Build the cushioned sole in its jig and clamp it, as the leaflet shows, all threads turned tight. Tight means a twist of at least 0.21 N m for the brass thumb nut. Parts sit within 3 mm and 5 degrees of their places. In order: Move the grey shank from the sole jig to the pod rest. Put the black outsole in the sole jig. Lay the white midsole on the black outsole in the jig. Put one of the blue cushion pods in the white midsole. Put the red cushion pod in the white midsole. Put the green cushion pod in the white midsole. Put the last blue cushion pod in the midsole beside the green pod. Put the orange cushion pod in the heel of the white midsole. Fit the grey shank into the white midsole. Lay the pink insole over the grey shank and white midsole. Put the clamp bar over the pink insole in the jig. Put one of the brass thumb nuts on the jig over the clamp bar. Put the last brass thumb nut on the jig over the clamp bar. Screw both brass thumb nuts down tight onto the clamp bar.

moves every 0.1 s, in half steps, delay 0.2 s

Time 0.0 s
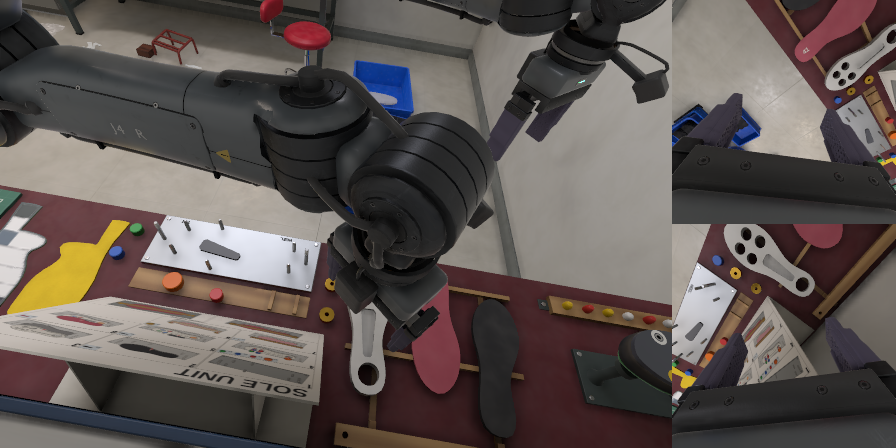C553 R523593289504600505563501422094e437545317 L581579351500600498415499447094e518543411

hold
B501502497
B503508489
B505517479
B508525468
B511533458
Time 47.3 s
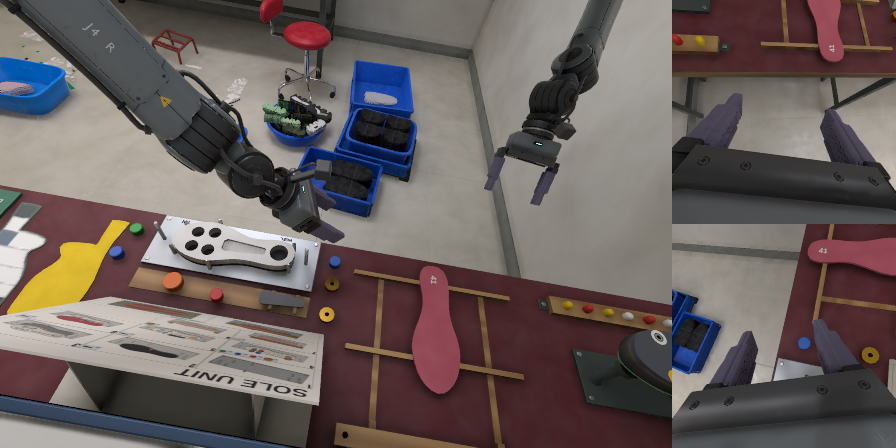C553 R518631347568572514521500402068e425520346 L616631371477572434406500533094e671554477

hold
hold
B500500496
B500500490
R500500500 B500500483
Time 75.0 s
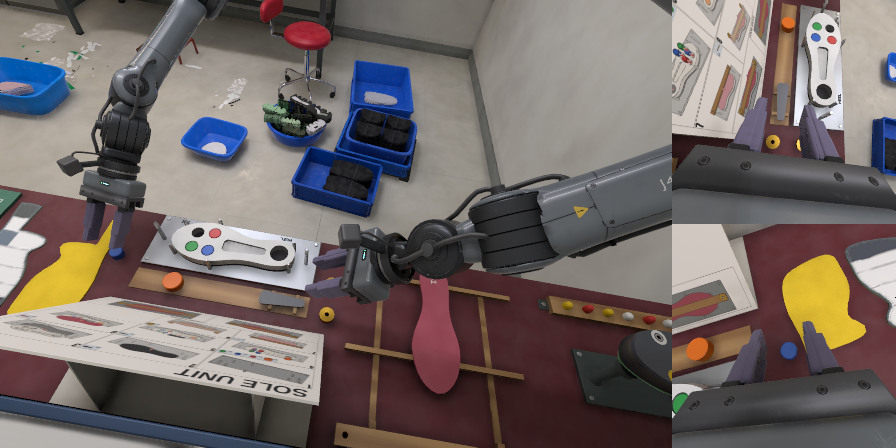C553 R406651338480567428404500527045e443577454 L508623313432572514520500598040e617529309

R500520503
hold
hold
R500500500500500500460
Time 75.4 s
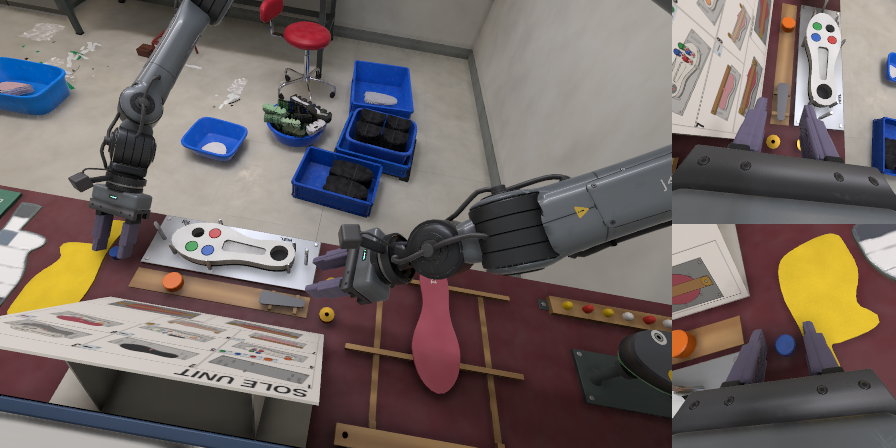C553 R406658338480567429404500527045e445577451 L508623313432572514520500598040e617529309

R500500500500500500460
R500500500500500500460
hold
R500500500500500500462
hold
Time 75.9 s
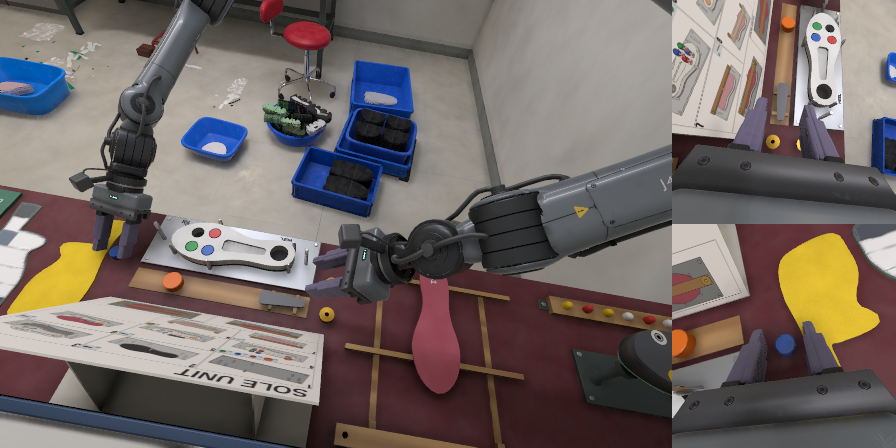C553 R406658338480567429404500527031e445577451 L508623313432572514520500598040e617529309

hold
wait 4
R503464500
R508426501
R520410508500496500500e480498554
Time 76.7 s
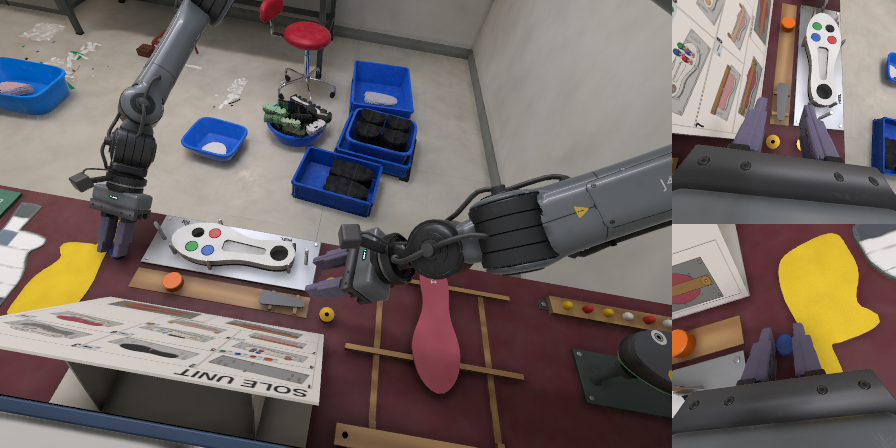C553 R406655337480567429404500527024e444577453 L508623312432572514520500598040e617529309

R540410511499492498500
R567428518499490498500
R586452524500488500500
R601476528500484500500
